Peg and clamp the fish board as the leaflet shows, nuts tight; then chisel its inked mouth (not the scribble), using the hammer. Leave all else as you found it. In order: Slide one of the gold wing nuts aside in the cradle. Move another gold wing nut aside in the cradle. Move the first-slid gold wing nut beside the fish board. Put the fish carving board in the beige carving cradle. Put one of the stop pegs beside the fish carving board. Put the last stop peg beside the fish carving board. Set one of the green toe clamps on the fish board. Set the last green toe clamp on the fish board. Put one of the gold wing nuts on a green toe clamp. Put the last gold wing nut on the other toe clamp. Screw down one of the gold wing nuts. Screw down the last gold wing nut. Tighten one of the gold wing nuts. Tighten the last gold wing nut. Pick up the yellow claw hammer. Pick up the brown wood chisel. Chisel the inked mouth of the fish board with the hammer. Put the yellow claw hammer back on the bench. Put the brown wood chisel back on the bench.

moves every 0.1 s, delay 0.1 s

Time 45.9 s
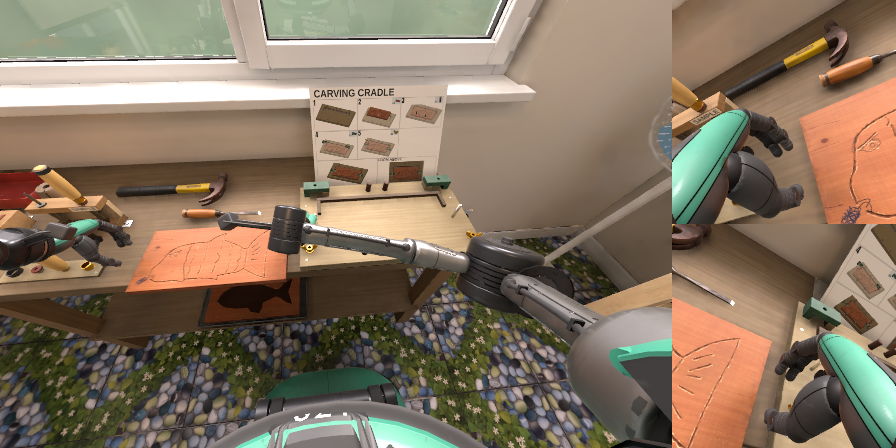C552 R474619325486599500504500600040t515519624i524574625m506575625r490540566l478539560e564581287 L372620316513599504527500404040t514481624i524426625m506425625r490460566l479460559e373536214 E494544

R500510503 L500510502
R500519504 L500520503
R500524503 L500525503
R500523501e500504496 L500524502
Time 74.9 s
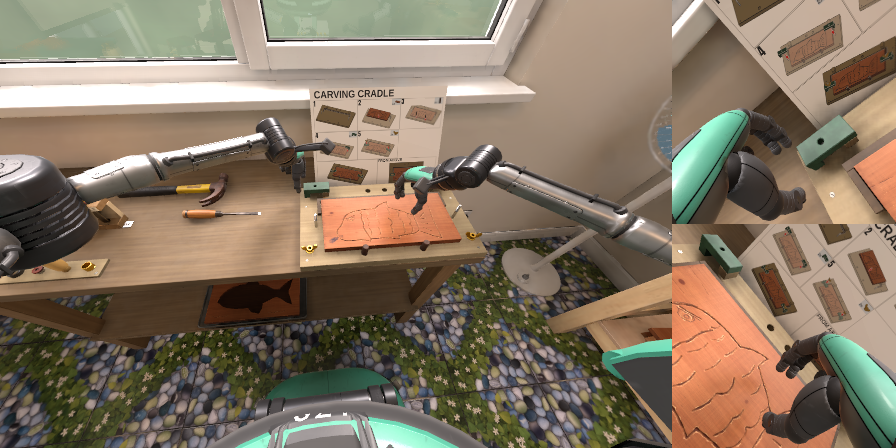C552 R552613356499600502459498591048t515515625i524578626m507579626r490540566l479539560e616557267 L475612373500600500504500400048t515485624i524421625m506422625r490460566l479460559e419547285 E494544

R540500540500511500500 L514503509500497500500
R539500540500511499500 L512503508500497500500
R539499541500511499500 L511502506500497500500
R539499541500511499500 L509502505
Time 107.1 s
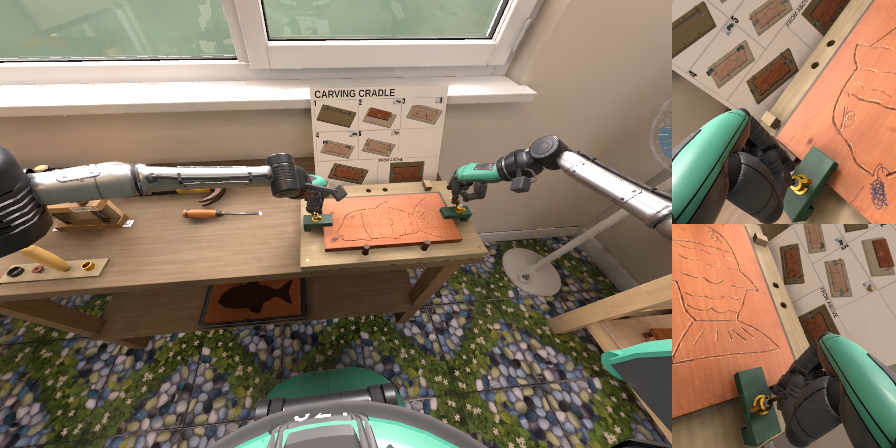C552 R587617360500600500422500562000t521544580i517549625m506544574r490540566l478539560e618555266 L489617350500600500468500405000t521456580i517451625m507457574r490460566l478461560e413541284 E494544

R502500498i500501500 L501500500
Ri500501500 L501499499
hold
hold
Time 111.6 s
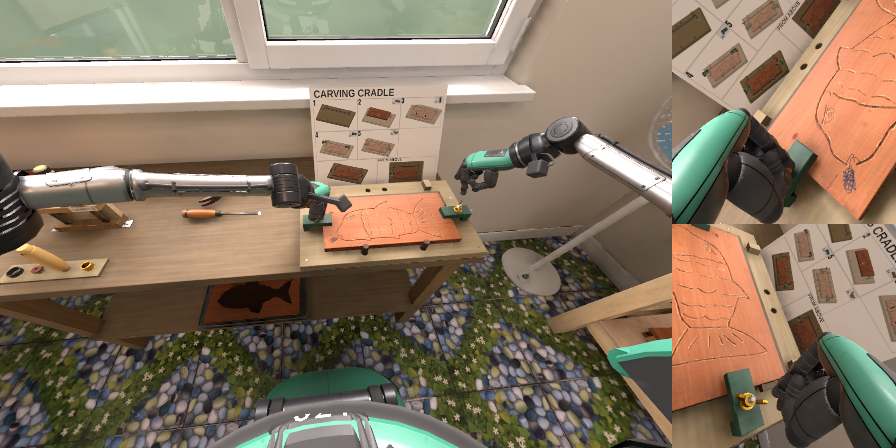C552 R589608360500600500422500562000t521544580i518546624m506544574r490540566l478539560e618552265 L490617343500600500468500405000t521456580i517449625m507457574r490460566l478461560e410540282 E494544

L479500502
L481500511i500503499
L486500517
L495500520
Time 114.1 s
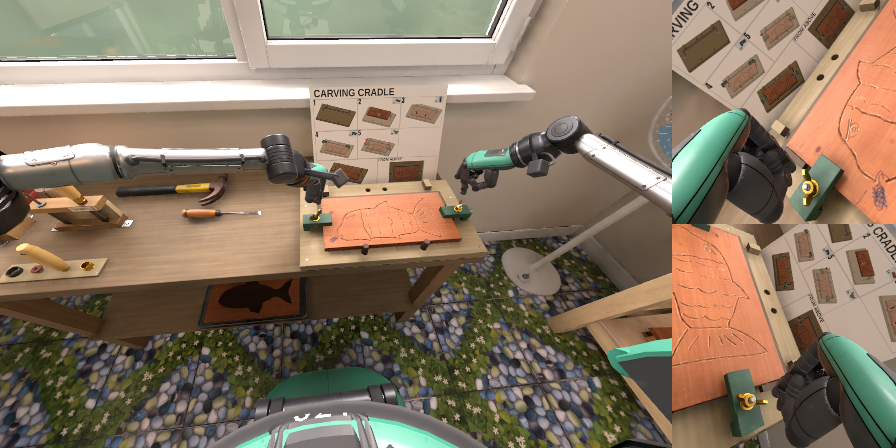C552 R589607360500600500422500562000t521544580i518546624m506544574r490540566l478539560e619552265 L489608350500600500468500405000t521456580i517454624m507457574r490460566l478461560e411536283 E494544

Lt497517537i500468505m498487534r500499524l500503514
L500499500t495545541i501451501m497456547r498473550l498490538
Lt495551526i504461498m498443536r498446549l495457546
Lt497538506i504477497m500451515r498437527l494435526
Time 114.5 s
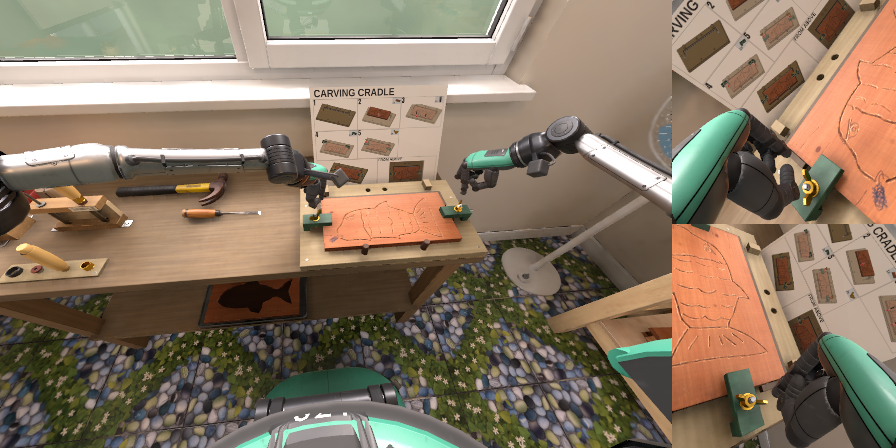C552 R589607360500600500422500562000t521544580i518546624m506544574r490540566l478539560e619552265 L489608350500600500468500405025t518472617i517422629m504443610r489458595l478464578e411536283 E494544

Lt499518498i503488497m500479501l495447503
Li501493498m500491499r500481497l499474493
Lt500503499l500492496
hold
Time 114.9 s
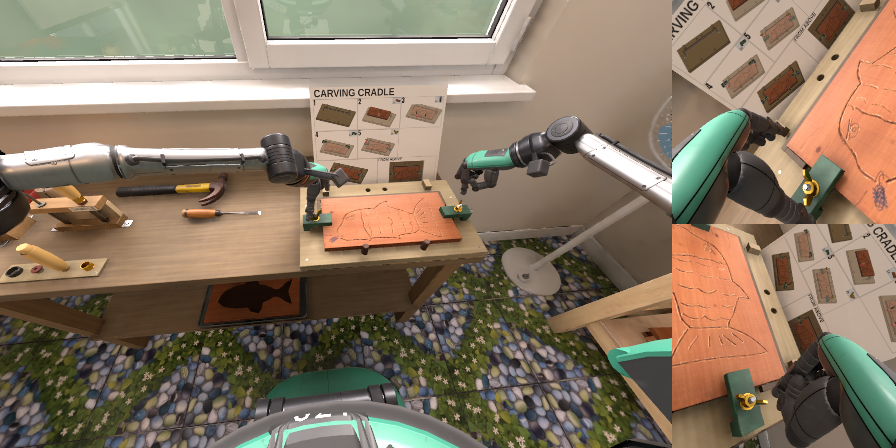C552 R589607360500600500422500562000t521544580i518546624m506544574r490540566l478539560e619552265 L489608350500600500468500405096t515511623i521396625m504396625r487395622l471398604e411536283 E494544

Rt500500509i499512503m500500505r500500501
Rt498491530i498529505m499505524r500498515l501498507
Rt495467543i501549503m498528544r498510540l500502529
Rt495450532i503546499m499551543r496549553l496528546
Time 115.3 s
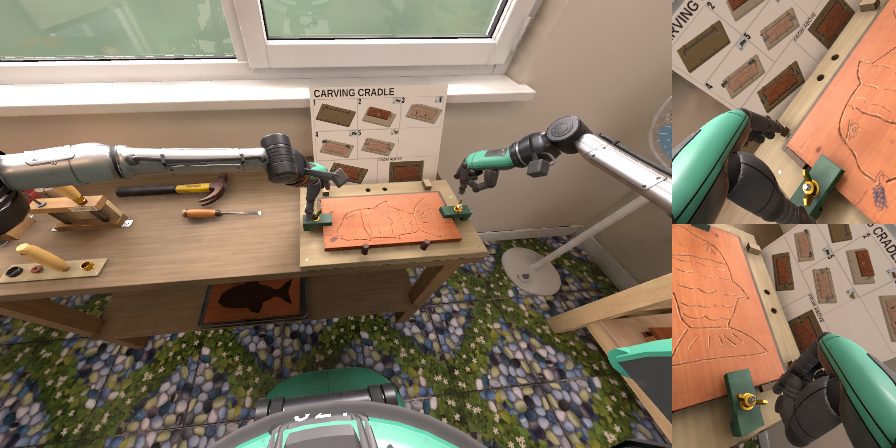C552 R589607360500600500422500562000t520544592i517555627m505544583r490539570l478538561e619552265 L489608350500600500468500405096t515512623i521394624m504394625r487393621l472396602e411536283 E494544

Rt497456513i503533496m501556524r496566537l491557537
Rt499473500i503517496m499536506r499553512l495561512
Rm499516499r501522499l500535496
Rm499505500r501508498l502512495
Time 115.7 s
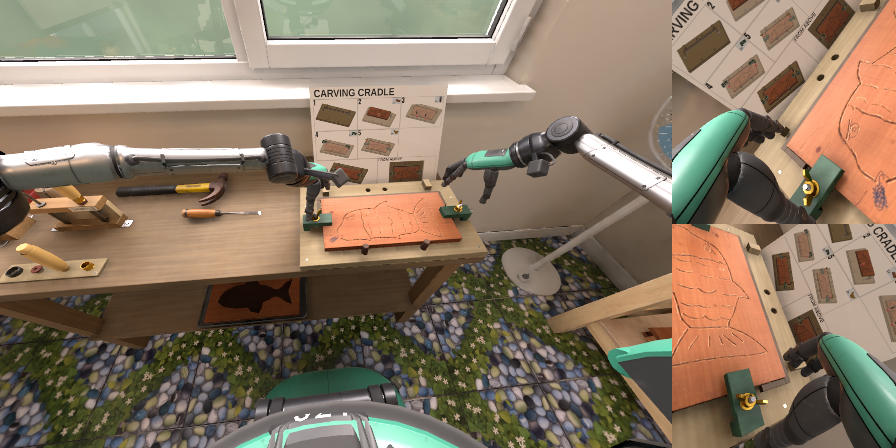C552 R589607360500600500422500562095t515492624i520602625m505602626r486599623l471589609e619552265 L489608350500600500468500405096t515512623i521394624m504394625r487393621l472396602e411536283 E494544

Rt500502500i500499500m500499500r501501499l500503498 Lt500498501i500501500m500501500r500502500
R500500499500499500500t500510501i500493501m500492500r500494500l500494503 L500500500500497500500t500489501i500506501m500506500r500507500l500504502
R500500498500498500500t500514501i500488501m500488500r500488500l500490504 L499500499500492500500t500484501i500511501m500512500r500512500l501509504
R500501498500497500500t500514500i500487500m500488500r500488500l500489504 L499501498500487500500t500488501i500514501m500512500r500513500
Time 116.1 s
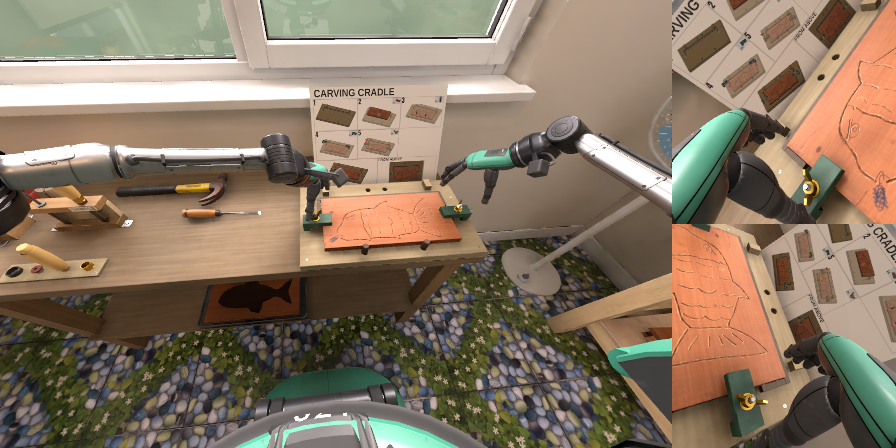C552 R589607360500600500421500562095t515492624i521602625m504603625r488603621l472598606e619552265 L489608350500600500470500405096t515510624i521397625m504396625r488396621l472397603e411536283 E494544

R500501498500497500500t500512500i500489500m500488500r500488500l500490502 L499501498500484500500t500493500i500512500m500512500r500513500l500504502e507499503
R500501497500496500500t500513500i500489500m500488500r500488500l500488501 L500501498500483500500i500511500m500512500r500513500l500506503
R500501497500496500500t500515500i500488500m500488500r500488500l500489500 L499500498500483500500t500498498i500511500m500512500r500513500l500510503
R500502496500495500500t500513500i500489500m500488500r500488500l500490499 L499502497500483500500t500493500i500512500m500512500r500512500l500515502
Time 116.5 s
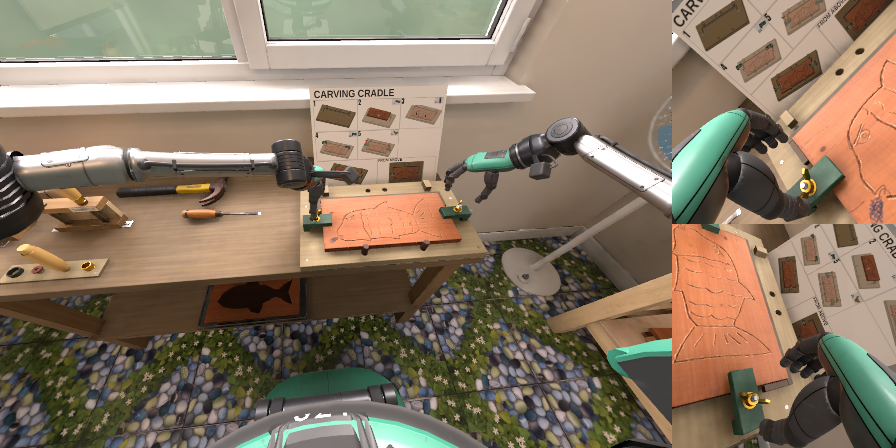C552 R589608359500600500418500558062t515510624i521586626m504587625r488587622l472583610e618552265 L489609349500600500491500400068t515496625i521413625m504412625r488413621l472405607e414537284 E494544

R499501496500494500500t500510500i500488500m500488500r500488500l500491500 L499501498500483500500t500488500i500512500m500512500r500512500l500514501
R500501496500494500500t500507500i500489500m500488500r500489500l500495500 L499501498500482500500t500489500i500512500m500512500r500511500l500511500
R500502497500495500500t500503500i500497500m500499500r500495500l500499500 L499501497500482500500t500490500i500506500m500505500r500505500l500510500e513501506
R500502497500495500500t501514497i500493498m500497499r500496500l500499500 L499501497500483501500t500490500i500504500m500505500r500503500l500504500
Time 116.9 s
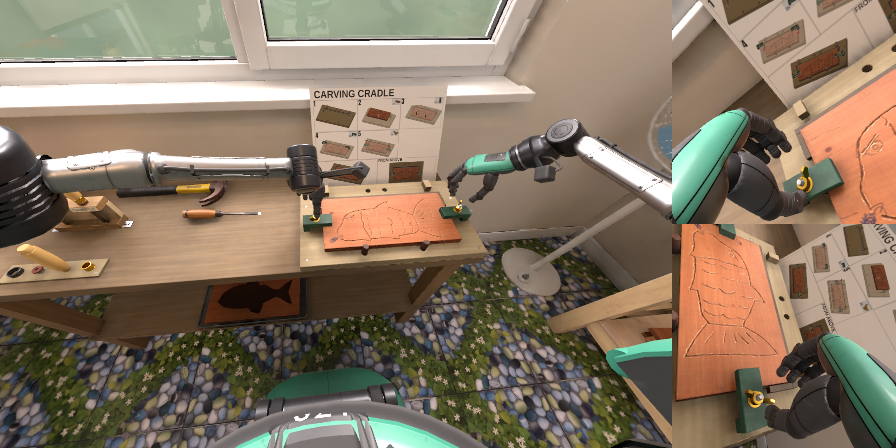C552 R589609358500600500414500551032t515524624i521571626m504571625r488571622l472571609e618553266 L488610348501600500517500401043t515486624i521429626m504427625r488429621l472423610e418539286 E494544

R499501497500494500500t500502500i500498500m500497500 L499501498499483501500t500501500i500502500m500501500l500504500
R500500497500495500500t500505498i500495499m500496499 L499501498499483500500t500493498i500506498m500505499
R500501496500495500500t499495501i500501501m500499500 L499502498500483500500t500497500i500501500m500502500r500501500
R500502497500496500500m500499500 L499501497500482500500t500495500i500499500m500501500
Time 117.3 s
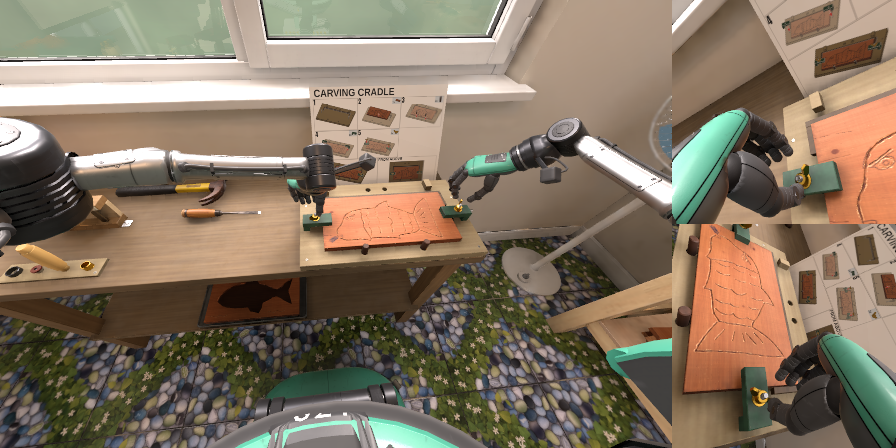C552 R589609356500600500410500544022t516530623i521566625m504568625r488568622l472570609e618553266 L488610347500600500541500409032t515480624i521434625m504432625r488431621l472430609e423539288 E494544

R500502497500496500500m500500501 L499501498500482500500t500500501
R499501498500497500500 L499501498500483500500t500491498i500504499m500502499e515502503
R499500498500498500500 L499501498500483501500t500498500i500499500m500499500
R500504498500498500500 L499500498500485501500m500499500
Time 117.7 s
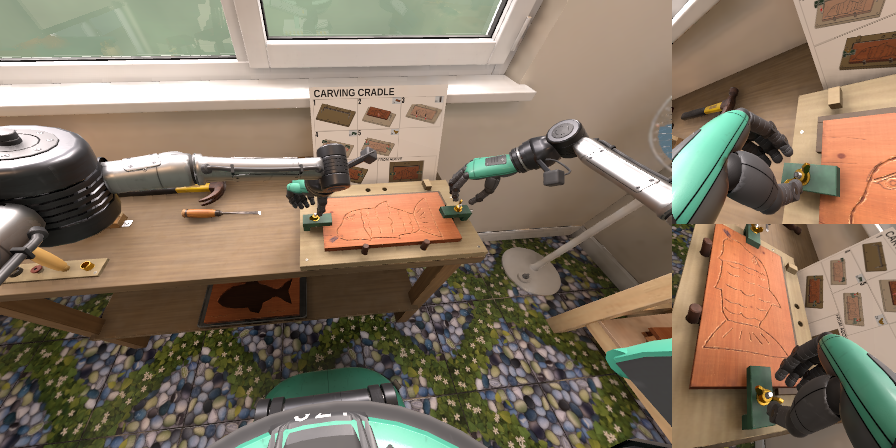C552 R589610355500600501408500539025t515527624i521567626m504568625r488568622l472570609e617554266 L487611346500600500561500421027t515476624i521433625m504433625r488432621l472430609e429541289 E494544

R500512499 L499502498500488500500
R500516500 L499505499500492500500
R500516500 L500511499499496500500
R500511500 L500515500
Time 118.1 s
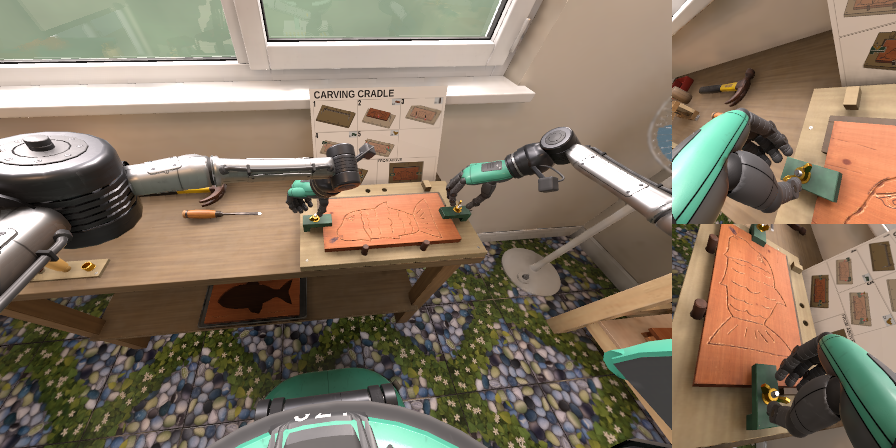C552 R589615355500600500407500538025t515527624i521567626m504568626r488568622l472570609e616555267 L487612346500600500576500435026t515473624i521433625m504432625r488432621l472430609e433544290 E494544

L500516500
L500512500
hold
hold
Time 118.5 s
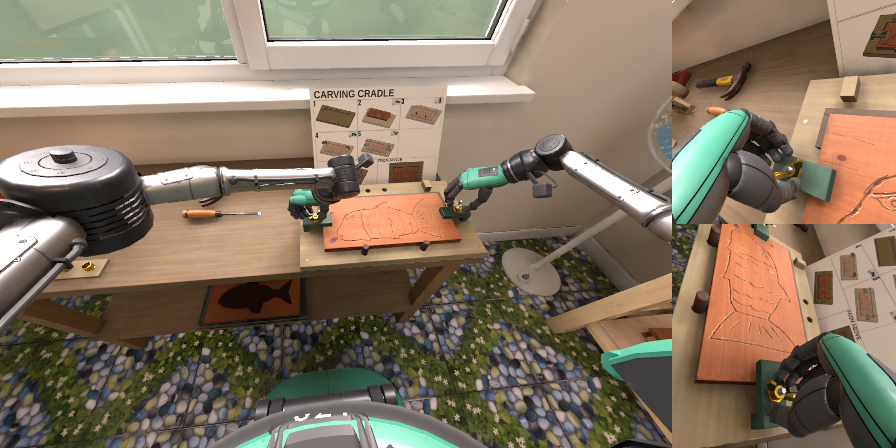C552 R589618355500600501407500538025t515527624i521567626m504568626r488568622l472570609e616557267 L487618346500600500577500436026t515473624i521432625m504432625r488432621l472430609e434547290 E494544

R500500500i500499500m500499500l500499500 Ll500501500
Rt500504501i500494500m500495500r500495500l500495500 Lt500495500i500504500m500504500r500504500l500505500
Rt500504500m500495500l500495500 Ll500505500
Rt500505500i500494500m500494500r500495500l500494500 Li500504500m500504500r500504500l500506500
Rt500505500i500494500m500494500r500495500l500494500 Lt500496500i500504500m500504500r500504500l501506500
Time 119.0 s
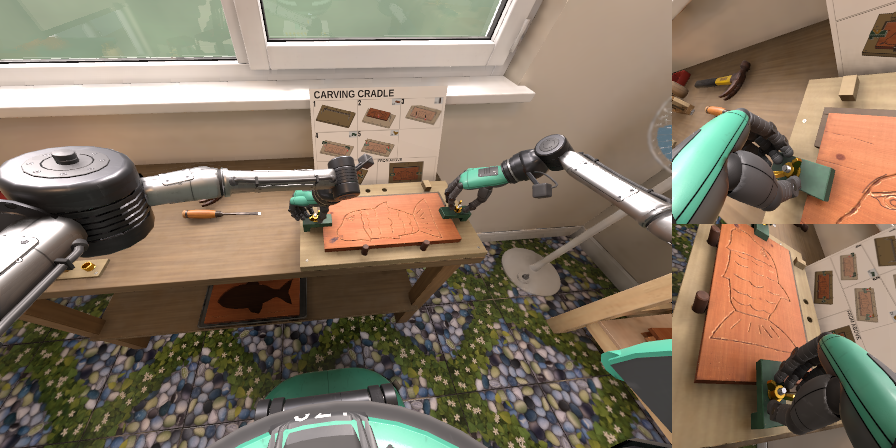C552 R589618355500600501407500538021t515528625i521564626m504565626r488565622l472567609e616557267 L487618346500600500577500436022t515472624i521434625m504434625r488434621l472433610e434547290 E494544

Rt500504500i500494500m500494500r500495500l501494500 Lt500501500i500504500m500504500r500504500l501506500
Rt500502500i500499500m500494500r500495500l501494500 Li500505500m500504500r500504500l500506500
Rt500499499m500494499r500495500l500494500 Li500505500m500504500r500504500l500506500
Rt501510497i500493497m500498498r500493500l500494500 Li500505500m500504500r500504500l500506500
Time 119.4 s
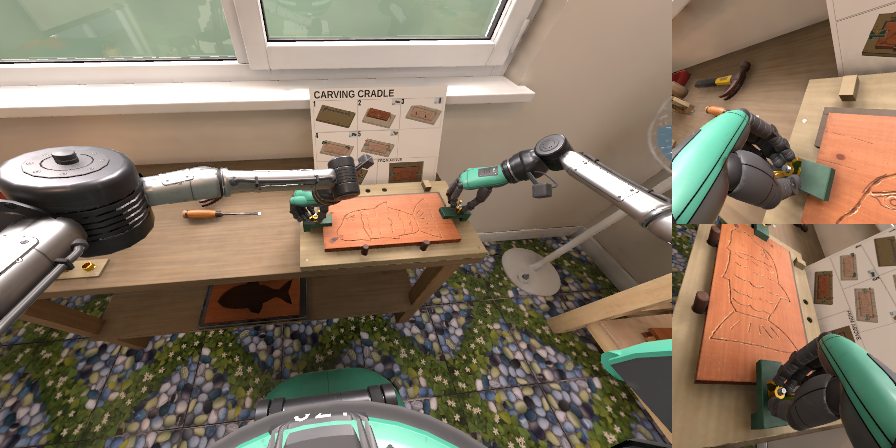C552 R589618355500600501407500538011t515532625i521559626m504558626r488558622l473559609e616557267 L487618346500600500577500436015t515470625i521440625m504440625r488440621l473441610e434547290 E494544

Rt502520494i499487496m500496497 Li500505500m500505500r500504500
Rt502524492i499486495m500494496 Li500505500m500505500r500504500
Rt502522492 Li500500499m500505500r500504500
Rt502522491i499486494m501492496 Lt500496499i500503499m500499500r500506500l500502500
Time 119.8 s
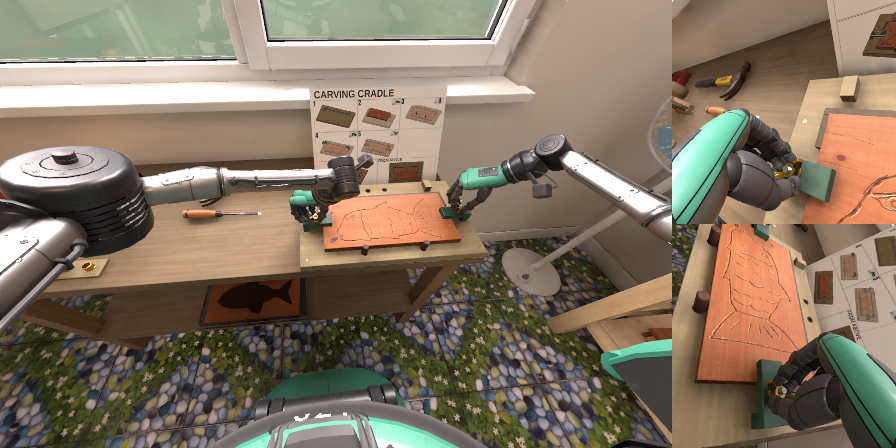C552 R589618355500600501407500538008t516535624i521557626m503558626r487552622l472553610e616557267 L487618346500600500577500436012t515471625i521444626m504446625r488445621l472447610e434547290 E494544

Lt501484496i499509497m501502498
Rt502525490i499485494m501491496 Lt502474492i499515495m501505497
Rt502526489i499484494m501490495 Lt503470488i498518492m501508496
Rr500499499 Lt503471488i498519492m500510495
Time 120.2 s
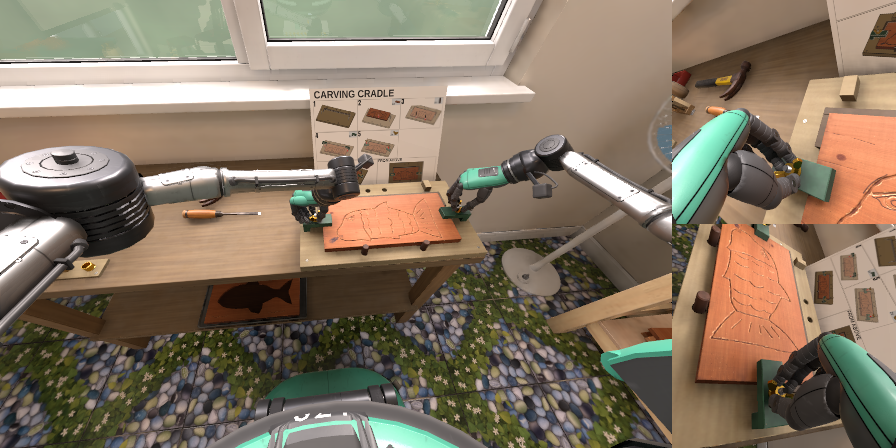C552 R589618355500600501407500538007t516535624i521557625m503558626r487552622l472553609e616557267 L487618346500600500577500436009t516468624i522445626m504445625r488450621l472449610e434547290 E494544

Rt502529487i498483493m502489495 Lt502472488
Li500520491
Lr500501500
Li497516492m502511494
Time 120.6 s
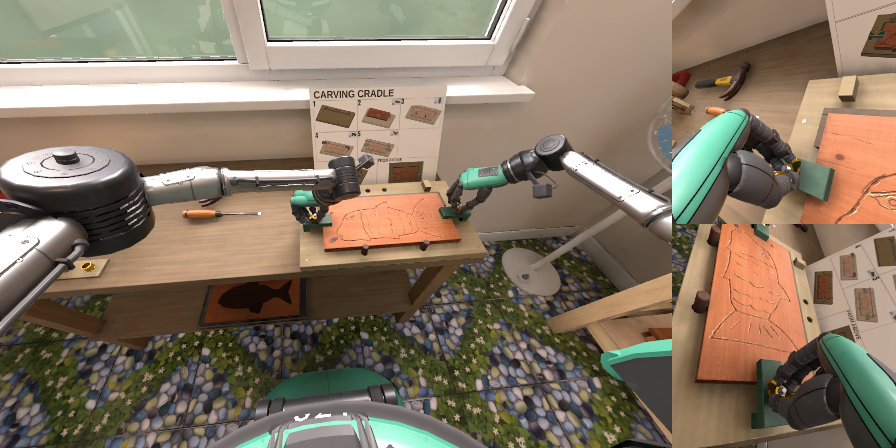C552 R589618355500600501407500538007t516535624i522556626m504558626r487551621l472553609e616557267 L487618346500600500577500436006t516467624i523447626m503445626r487450622l472449610e434547290 E494544

Li494513494
R499499500499504500500 L499500500500506500500
R499499500499511500500 L498500500500515500500i496516492e486493499
R499499500500518500500 L498500501501524500500
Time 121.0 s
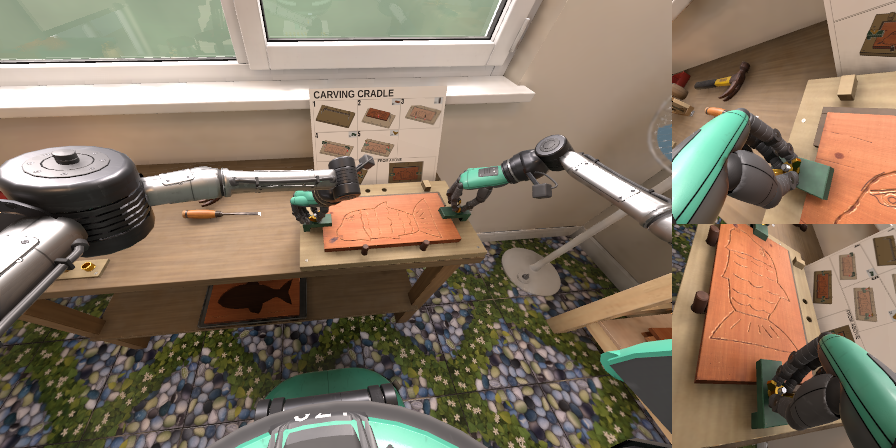C552 R589618355500600501408500540007t516535624i522556626m504558626r487551621l472553609e616556267 L487618346500600500575500433006t515466624i523446626m503444626r487451622l472449610e434547290 E494544

R499500500500523500500e512488486 L498500501501531499500
R500500501500527500500 L498500501500535499500
R500500501500529500500 L498500501500537500500e470489492
R500500501500529500500 L498499501500538500500
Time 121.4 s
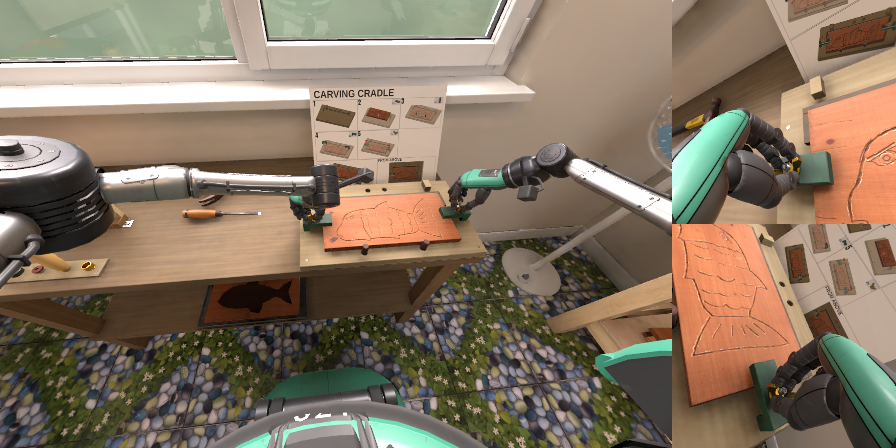C552 R589618355500600500422500562007t514535624i522555626m505559627r487552622l472553609e621552261 L487618346500600500547500412005t516466624i526448625m503445625r487451622l472449610e424543288 E494544

R501500501499530500500 L498499501500538500500
R501500501499530500500t506529487m500487493r501497499 L498499501500538500500e476490489
R501500501500530500500 L498499501501538500500
R501500501500529500500 L498500501500537500500t502474489i493517492m502512494
